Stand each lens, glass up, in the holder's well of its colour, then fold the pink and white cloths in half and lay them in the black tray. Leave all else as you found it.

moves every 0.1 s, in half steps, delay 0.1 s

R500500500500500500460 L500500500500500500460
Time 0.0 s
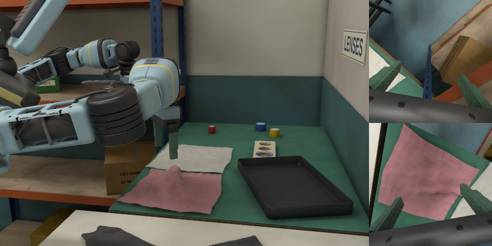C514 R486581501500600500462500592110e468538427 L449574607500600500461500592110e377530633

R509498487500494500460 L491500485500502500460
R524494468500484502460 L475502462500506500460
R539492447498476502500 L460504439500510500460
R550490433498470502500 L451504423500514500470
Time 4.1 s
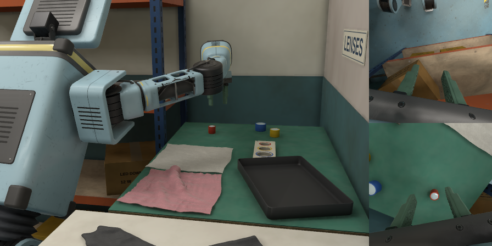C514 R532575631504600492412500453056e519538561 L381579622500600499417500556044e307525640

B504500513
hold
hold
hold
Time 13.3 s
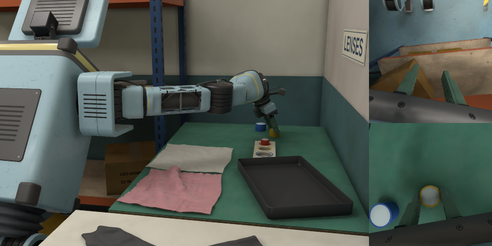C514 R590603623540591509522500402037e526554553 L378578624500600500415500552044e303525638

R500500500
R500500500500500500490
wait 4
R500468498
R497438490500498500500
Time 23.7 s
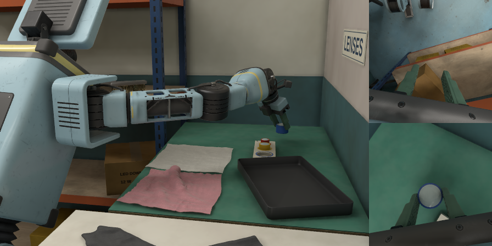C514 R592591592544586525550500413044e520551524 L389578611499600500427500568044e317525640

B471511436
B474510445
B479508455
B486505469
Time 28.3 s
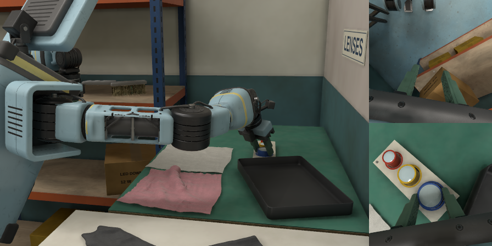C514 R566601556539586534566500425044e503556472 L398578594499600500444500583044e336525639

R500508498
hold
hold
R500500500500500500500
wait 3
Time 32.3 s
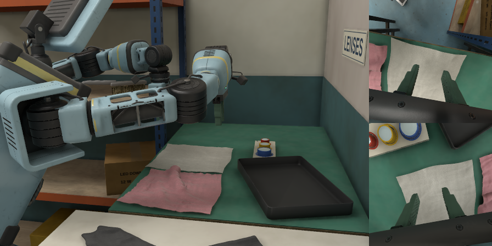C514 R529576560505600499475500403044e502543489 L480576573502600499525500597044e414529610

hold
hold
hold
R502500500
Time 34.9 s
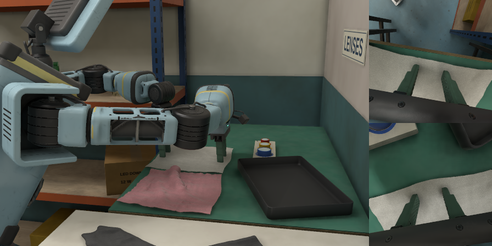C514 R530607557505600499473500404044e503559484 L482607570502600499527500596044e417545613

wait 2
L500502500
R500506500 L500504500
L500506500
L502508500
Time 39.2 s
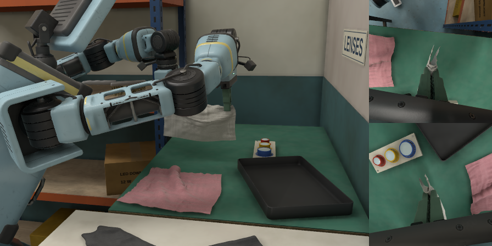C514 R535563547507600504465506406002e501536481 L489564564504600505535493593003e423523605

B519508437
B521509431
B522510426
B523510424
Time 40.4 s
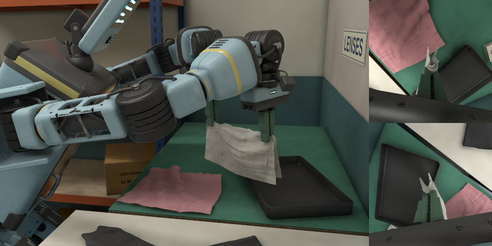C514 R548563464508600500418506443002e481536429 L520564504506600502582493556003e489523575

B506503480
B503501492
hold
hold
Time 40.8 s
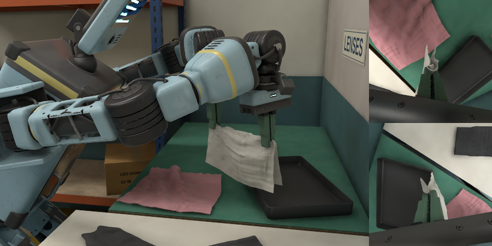C514 R546563456508600499415506447002e477536424 L521564498507600502585493552003e495523569

hold
hold
hold
hold
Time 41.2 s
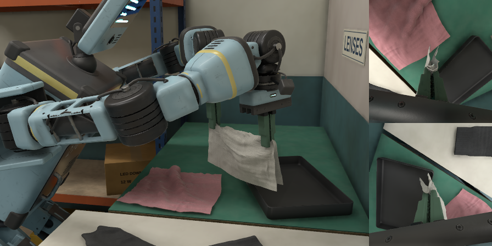C514 R546563456508600499415506447002e478536424 L520564498507600502585493552003e495523569

hold
hold
hold
hold
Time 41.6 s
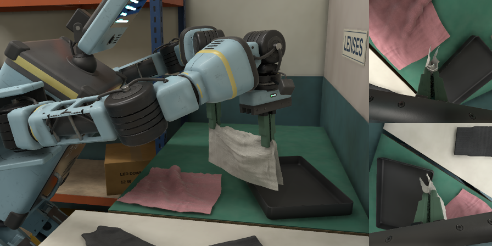C514 R546563456508600499415506447002e478536424 L520564498507600502585493552003e495523569

hold
hold
R515494513504506494500 L525494520503508492500
R532490528509514485500 L553490541507514484500
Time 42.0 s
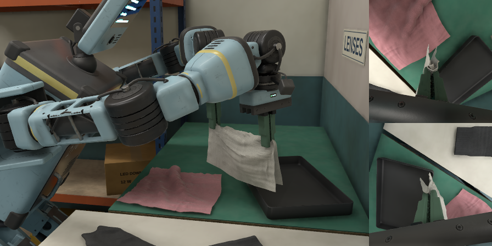C514 R547563457508600499415507448002e478536424 L521564498507600502585493551003e495523569

R545488541513520479500 L576486555509518479500
R553488543512522475500 L590486558510522475500
R559490540512522473500 L598490556510524473500e502492534
R563494536512524473500 L602494551508524471500e504496532
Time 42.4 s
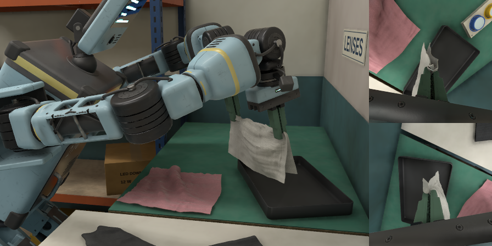C514 R555561464522597505411522460002e480536428 L536562509522597506589478540003e496521575

R564498532510524471500 L605496545506524472500e506502528
R566500528508522471500 L607500537506522472500e505512522
R570504523506522474500 L610504531504522472500e507518516
R567508518504522476500 L604508523502520474500e509524509
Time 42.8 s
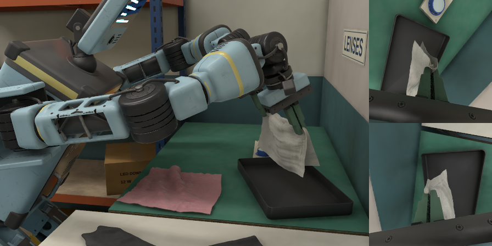C514 R571560472545589506413545480002e482538433 L561561519545589505587455520003e497522581

R555508514503516478500 L585508518501516478500e506516506
R537506510503510484500 L559506510501512484500e504516504
R520502503501506492500 L530502504e502512502
L508502499500502496500e500500502
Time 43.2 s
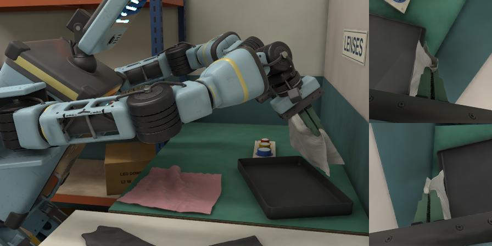C514 R581562474557582502418557490002e485540439 L577562523557582501582444510003e498526582

R500500500 Le500498502
hold
hold
hold
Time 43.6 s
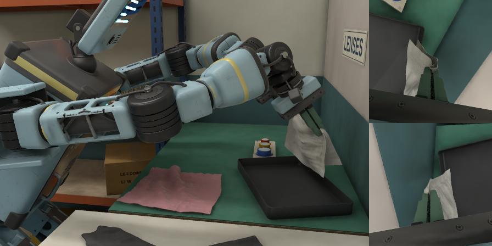C514 R582562474558582502419558491002e485540439 L578563523558581500581442510003e498526582

hold
hold
hold
hold
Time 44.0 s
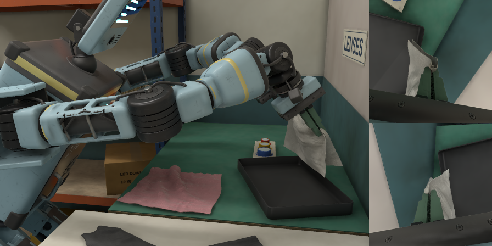C514 R582562474558582502419558491002e485540439 L578563523558581500581442510003e498526582

hold
hold
hold
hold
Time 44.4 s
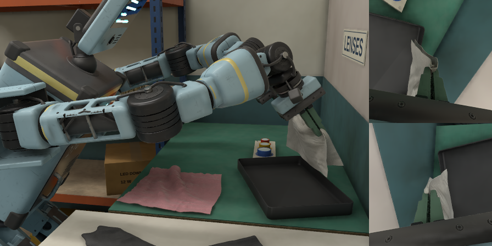C514 R582562474558582502419558491002e485540439 L578563523558581500581442510003e498526582

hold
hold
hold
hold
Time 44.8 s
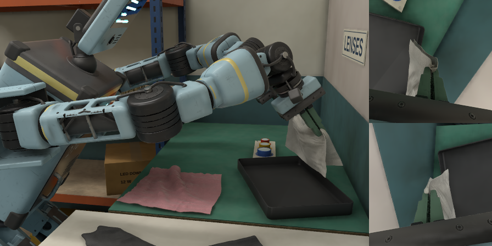C514 R582562474558582502419558491002e485540439 L578563523558581500581442510003e498526582

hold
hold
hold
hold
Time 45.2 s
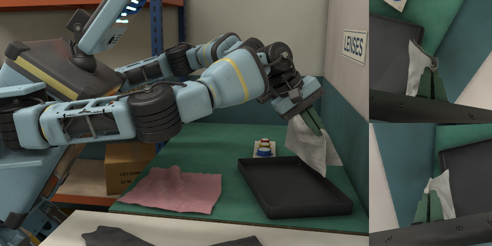C514 R582562474558582502419558491002e485540439 L578563523558581500581442510003e498526582

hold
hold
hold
R504530500500500504500 L504530500500500506500
R506562500499500510500 L506562500499500512500
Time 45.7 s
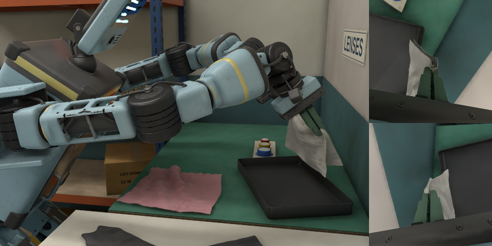C514 R582562474557582502419557491002e485540439 L578563523558582500581442510003e498526582

R500582500499502516500 L500580498497502516500
R484580499499502520500 L488578499497502518500
R464566496497500522500e497520492 L466566498499500520500
R450554495497500522500e493516478 L448554495499500522500
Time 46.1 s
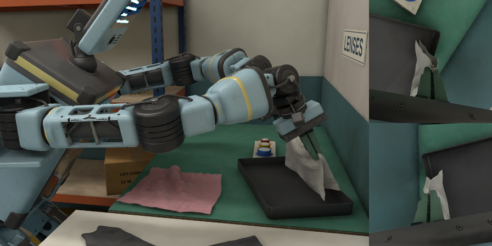C514 R580579474546589501412546492002e486546442 L577580523547588498588454510003e500535581

R446546496499502518500e490518469 L446546496499502518500
R450546495499500512500 L450548497499502512500
R456542497 L458544497498500506500e503506522
R460544497500500502500 L460544497e501506522
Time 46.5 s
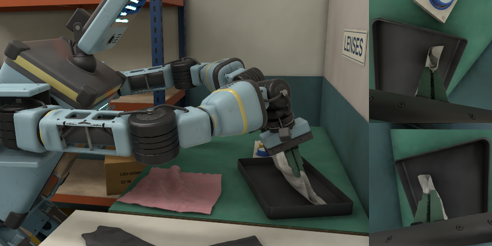C514 R569589473536593500407536491002e484550435 L565590522536593498593464509003e501538586

R462542495 L460542497
R462542497 L462542497
R464540498500500502500 L464538496
R470532498500500502517 L470532498500500502517
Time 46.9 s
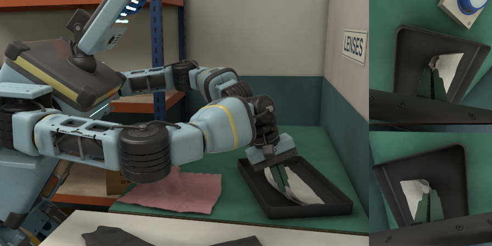C514 R561599472536593500407536491002e481556427 L557600521536593497593464510003e502541590

R482518499 L482518499
R494504498
hold
hold
hold
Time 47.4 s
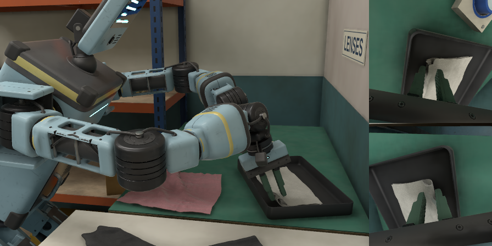C514 R558602472535594500407535491019e479559423 L554603521535593497593465510020e502542591

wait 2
R492468501 L492470501
R486438501e497466492 L484440501
R484430499e497462492 L482430501
R486448499e498472494 L486446501
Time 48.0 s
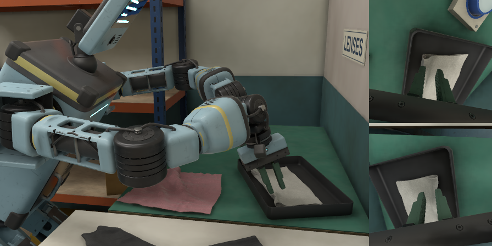C514 R556595472536593500407535491019e478555423 L552596521535593497593465510020e502539592

R494470498 L494470500
R498490500 L498490500
hold
hold
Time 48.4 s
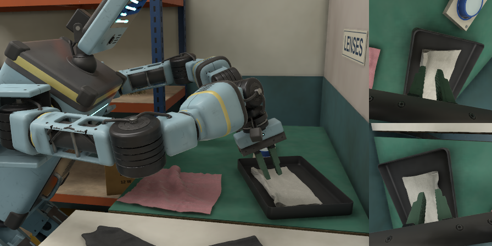C514 R554588472535594500407535491019e478551422 L550589521535594497593465510020e501535593

R500498500
R500488500e500510506 L500490500e502516500
R500472500500500498500e501512512 L500472498500500498500e506526502
R500458500e499500514 L502456500e502522498
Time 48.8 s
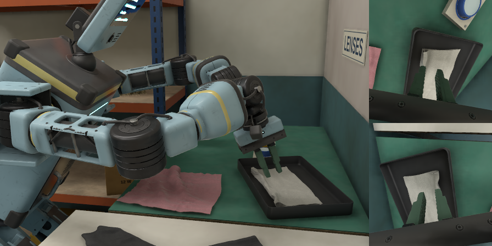C514 R554586472535594500407535491019e478552422 L550588521535594498593465509020e501536593

R500448500e501488518 L500448500e499514492
R500444500e501482520 L500444500e497504488
R500450500e501480518 L500450500e495500486
R502460500e499480516 L502460500e495498488
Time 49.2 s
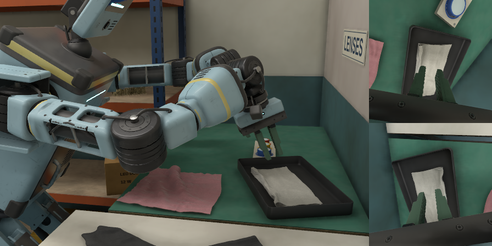C514 R554574472536593500407536491019e478550426 L550575521536593497593464510020e501539592

R502468500e499486516 L500470500e493500486
R500484500e497494514 L500482500e491508487
Re497504510 L500496500e495518488
R500504500
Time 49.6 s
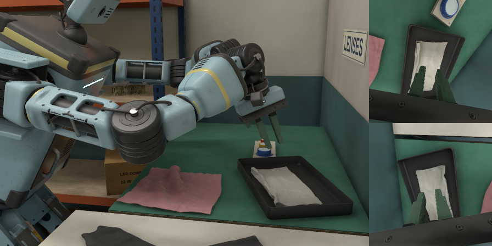C514 R554568472536593500407536491019e478547429 L550569521536593497593464510020e499539589

hold
R500496500500500500500 L500496498500500500500
hold
R496500502500498502525 L492500499500498502525
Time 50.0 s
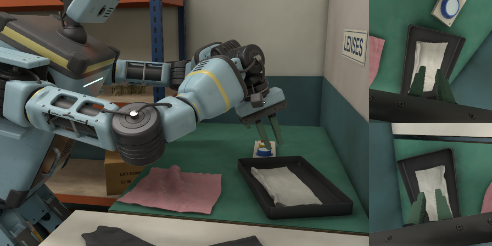C514 R554569472536593500407535491019e478548430 L550570521536593498593465510020e499541589

R486506507500488504500 L472506496500488504500
R475512514498478506500 L449512491498478506500
R467516516499470508500 L431516487499470508500e500498496
R463518518499468510500 L423518485499468510500e502480498
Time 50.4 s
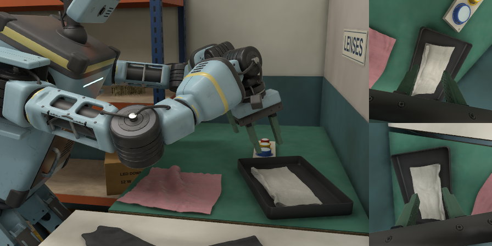C514 R550571474532595503407532480044e477549429 L542572520532595501592468521045e499543588

R461520521499466510500 L421518487499466512500e502478498
R461520521497466510500 L419520487499466512500e502478494
R463518520497466510500 L421518485499466512500e501476492
R463518520497466510500 L419518485497466512500e501474492
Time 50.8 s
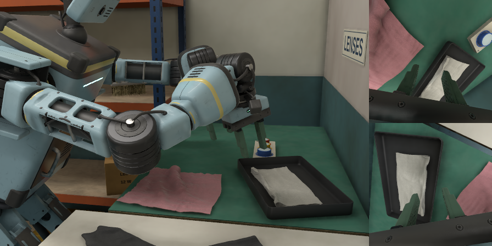C514 R542575479523597508413525456044e475551427 L525576517524597507586475544045e499539587

R463518518495466510500 L421518485495466510500e501474490
R463514518495466510500e500490496 L421516485495466510500e499472490
R463516518495466510500e500484494 L421518485495466510500e499474488
R465514516495466508500e500488496 L421516483495466510500e499488486
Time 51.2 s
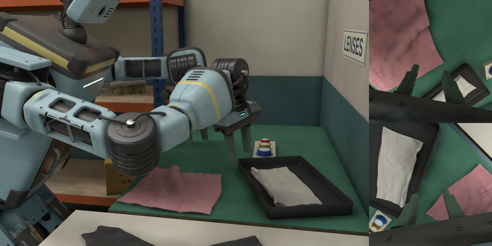C514 R534579483514599510426517434044e475552427 L507579513515599509574483565045e499533585

R465518518493466509500e502488498 L423518483493464511500e499510486
R465514518492466507500e504484500 L425516483493466509500
R465514516492468507500e502492500 L425514483493466509500
R467514516492468507500e504494506 L425514483493466509500
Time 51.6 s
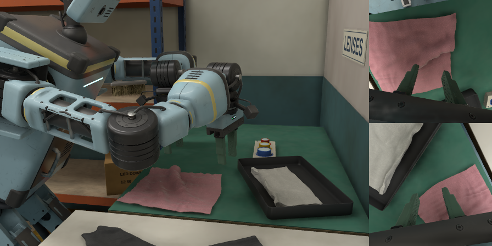C514 R527582487506600507443509419044e475549426 L492583510507599507558490581045e499533582

R467514516492466507500e507488508 L427514483490466507500
R471512516492468505500e506482506 L433512484492470507500
R477510512494476504500e504488504 L447510487494476504500
R484506507496486502500 L467506492496484502500
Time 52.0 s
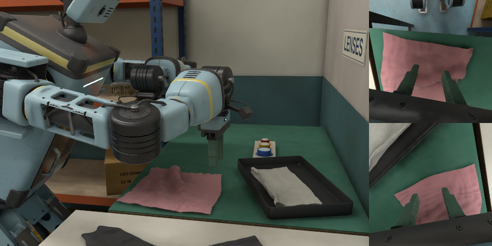C514 R520585490501600502464502407044e476546427 L476586507501600502536498593045e499538578

L486502495
L498500498
hold
hold
R498526502 L500526502
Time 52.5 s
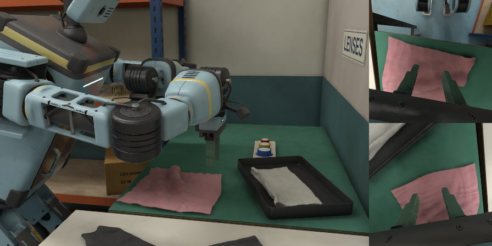C514 R518586491500600500470500404044e477546427 L472587505500600500529500596045e498539577

R494554502 L500554502
R494570502 L500568502500502500500
R496568502500502500500 L500568502
R496560502 L498560502
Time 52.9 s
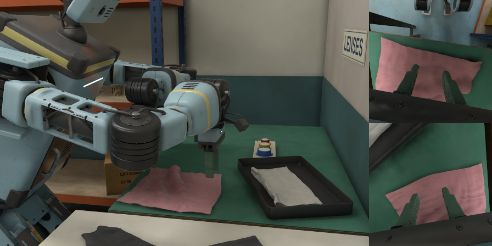C514 R517595491500600500470500405044e476551427 L472596506500600500530500595045e498545578

R498546502 L498546502
R500524500 L500522500
L502506500
hold
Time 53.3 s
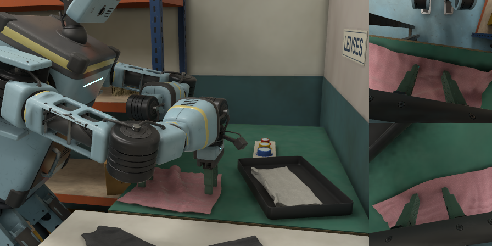C514 R517605492500600500469500405044e474556428 L472606506500600500530500595045e497550578

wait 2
R500502500 L500502500
R500506500 L500504500
R498508500 L500506500
R498506500 L500506500
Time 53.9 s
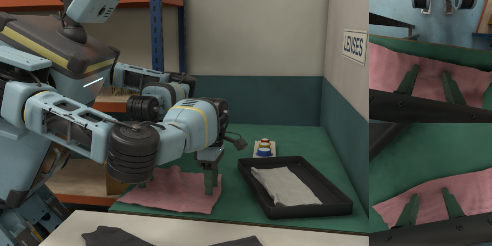C514 R517606492500600500469500405044e474556427 L472607506500600500530500595045e497551578

R500506500 L500506500
R500506500 L500504500
R500504500 L500502500
hold
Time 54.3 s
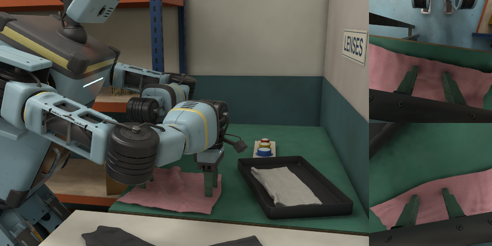C514 R517607492500600500469500405044e474557427 L472608506500600500530500595045e497551578

hold
L500502500
R500504500 L500504500
R500506500 L500506500
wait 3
R500508500500498500490 L500508500500500502490
R500508500500498500490 L500510500500498502490
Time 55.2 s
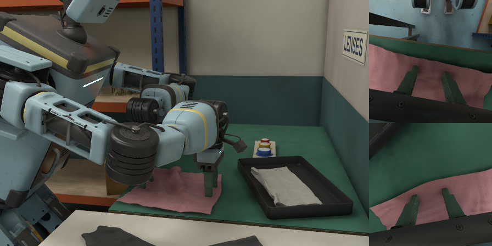C514 R517607492500600500469500405044e474557427 L472608506500600500530500595044e497551579

R500508500500498502490 L500510500500498500490
R500508500500498502490 L500510500500498500490
R500508498500496500490 L500510500500496500490
R500508498500496500490 L500510500500496500490
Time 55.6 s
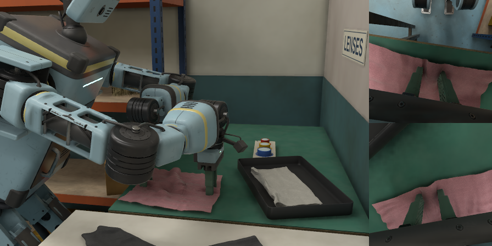C514 R517607492500600500471500404027e474557428 L472608506500600500529500596028e497552579

R500508498500498502490 L500510500500496500490
R500508500500498502491 L500510500500498500490
R500508500500496500494 L500510500500498502490
R500504498500496500495 L500504500500498502494
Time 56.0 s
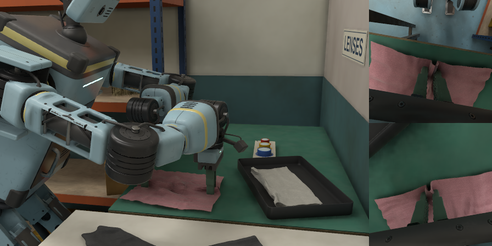C514 R517607492500600500473500404008e474557427 L472608506500600500527500596011e497552579

R500476500502500500500 L500478502502498500494
R502442500504502500500 L500442502504500498500
R502410502506504498500 L500410502508504497500
R502396502508504497500 L498396504510506497500
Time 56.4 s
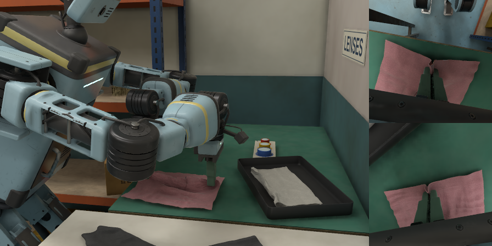C514 R517599492501600502473503404002e474554426 L472600506500600502526498596002e497549578

R504392502510504497500 L502392504510506497500e505410482
R508392499510508497500 L508394505510506497500e501388490
R528404494512514497500 L533406510512512495500e496388502
R551422489514520495500e506460502 L561424516514520495500e491400511
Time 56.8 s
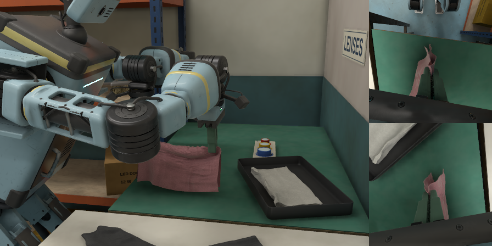C514 R519575492504599510469510406002e476545425 L474576507503600509531490594002e498530574

R571450483514526495500 L590450522514528495500e491428521
R583472481514530493500 L606472523514532493500e491444523
R585490478514532493500 L612488525514532493500e493462516
R585488478513534491500 L612486523513532491500e495476514
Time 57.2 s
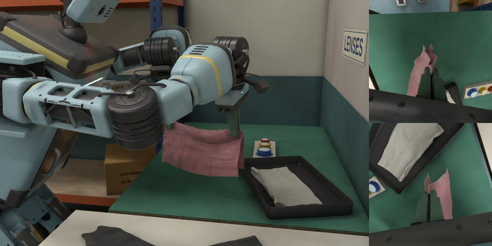C514 R534566488511598519451521416002e477539426 L494567512510598518550479584002e496513578

R579488479511534489500 L612488523513534489500e497486510
R577490479511534487500 L614490523511536487500
R573490481511534487500 L612490521511536487500
R569492481511536487500 L611494519511534487500
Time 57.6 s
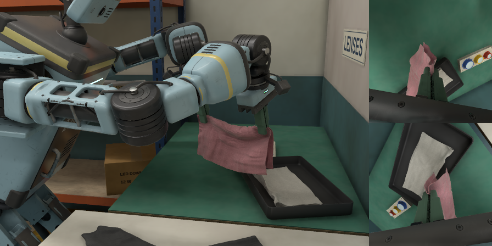C514 R552563483523594523433533433002e479538429 L518564517523595523567468567002e495509580

R565494482509536485500 L609496515509534485500e500498502
R561494482507534486500 L605496513509536485500
R555496484507534486500 L605494511509536483500
R551498487507534486500 L605500509507536484500
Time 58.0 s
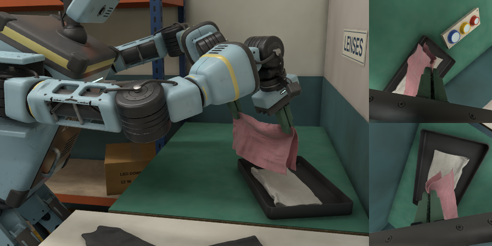C514 R566561479539590521422544455002e480537432 L542562521538590522578456545002e496509581

R547498487507534484500 L601500505505536484500
R545498487505534484500 L598500504505536484500
R541500489503534484500 L594502502505534484500
R536500492503532484500 L588504500503534482500
